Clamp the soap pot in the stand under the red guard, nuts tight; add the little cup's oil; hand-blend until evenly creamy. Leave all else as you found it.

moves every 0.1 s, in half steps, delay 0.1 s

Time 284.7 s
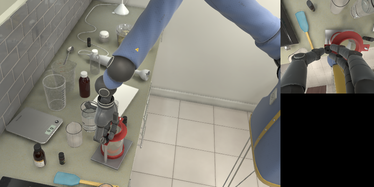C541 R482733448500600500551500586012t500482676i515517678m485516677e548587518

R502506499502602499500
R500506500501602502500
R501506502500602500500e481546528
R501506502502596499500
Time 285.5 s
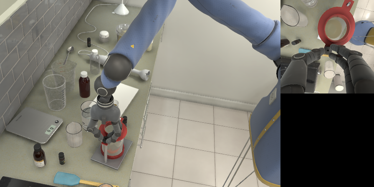C541 R482733448501600499600499496012t500482676i515518678m485516677e542601529

hold
R502502499
R502496499t500501500i500499500m500499500
Rt500499500i500501500m500501500
Rt500497500i500502500m500502500
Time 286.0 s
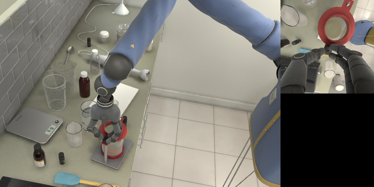C541 R482733448501600499600499496012t500482676i515518678m485516678e542601529

Rt500496500i500504500m500504500
Rt500495500i500505500m500505500
Rt500495500i500505500m500508500
R503498497i500504500m500507500
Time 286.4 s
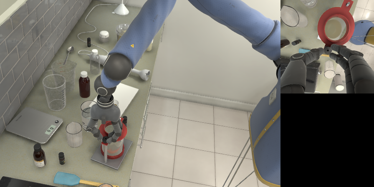C541 R482733448501600499600499495019t500478676i515521678m485519677e542601530

hold
Rt500499500
hold
hold
hold
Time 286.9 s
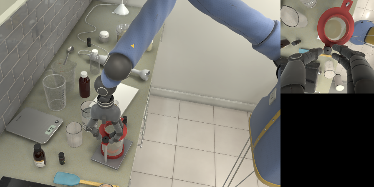C541 R482733448501600499600499495028t500474676i515525678m485526677e542601530

R502496496
R501496494
R501506494
R502516496
R502514499
